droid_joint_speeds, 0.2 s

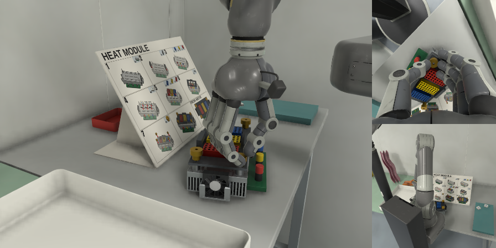R joints -23 26 29 143 -47 22 18, 264 249 105, 0 0 -100, 41 91 0, 15, tips 0 -20 175, 30 17 178, 0 19 179, -30 17 178. Torso joints 847. Base. Camera -67 699 361, 69 -64 -35, -68 -73 0

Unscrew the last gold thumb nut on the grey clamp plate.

[0.49, 0.10, 0.53, 0.00, -0.57, 0.25, -1.72, 0.90, 0.000, 0.000, 0.000, 0.000, 0.000, 0.000, 0.000, 0.000, 0.000, 0.000, 0.000, 0.000, -0.008, 0.000, 0.000, 0.00]
